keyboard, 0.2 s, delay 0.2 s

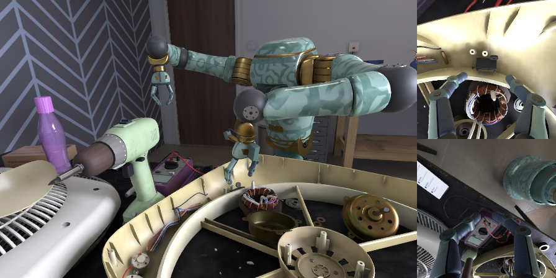R -154 126 804, 1 100 0, 94 -1 34, 14, tips 0 -12 96, 0 12 97. L 60 257 508, -10 97 22, 86 -3 52, 47, tips 0 29 97, 0 -29 97. Camera 323, -2 31 95, 100 5 0

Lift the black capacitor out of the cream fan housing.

L> a2 f12 w4
